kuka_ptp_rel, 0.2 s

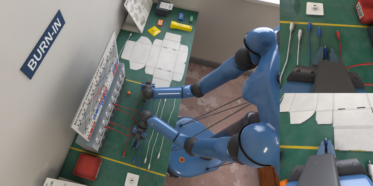R joints -17 15 72 -45 -92 96, 535 -244 799, 14 -70 -71, -98 -19 0, 11. L joints -21 11 78 -44 -97 98, 502 221 801, 12 70 -71, 98 -17 0, 22. Torso joints 686. Base. Camera 437 434 2066, 10 -42 -90, -96 -27 2

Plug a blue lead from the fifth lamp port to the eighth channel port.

R: PTP_REL {A1 0.00, A2 0.09, A3 -0.17, A4 0.00, A5 0.04, A6 0.03}
R: GRIP(0.0)
L: PTP_REL {A1 0.04, A2 0.07, A3 -0.14, A4 0.02, A5 0.06, A6 0.00}
L: GRIP(0.0)
